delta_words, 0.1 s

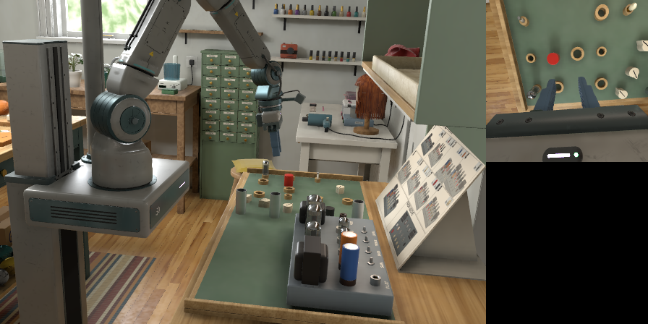R 112 371 1429, 18 98 -3, -15 0 -99, 36. Base. Camera 496, 1 28 96, 100 -4 0

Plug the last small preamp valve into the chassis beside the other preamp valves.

R left 14 down 15 away 59 tipaway 0 B500500500
